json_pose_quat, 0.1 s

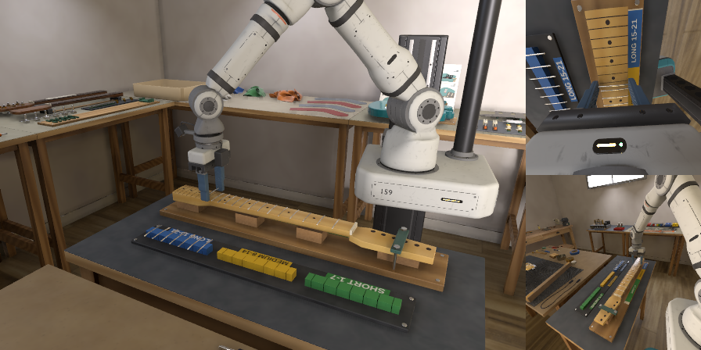R 365 -449 76, -6 0 -100, -99 14 6, 54. Base. Camera 1168 -18 456, -88 -32 -35, -35 94 0
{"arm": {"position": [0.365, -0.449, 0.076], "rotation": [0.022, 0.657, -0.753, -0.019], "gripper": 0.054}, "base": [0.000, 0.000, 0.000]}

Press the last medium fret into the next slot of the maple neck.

{"arm": {"position": [0.362, -0.451, 0.074], "rotation": [0.023, 0.657, -0.753, -0.023], "gripper": 0.044}}
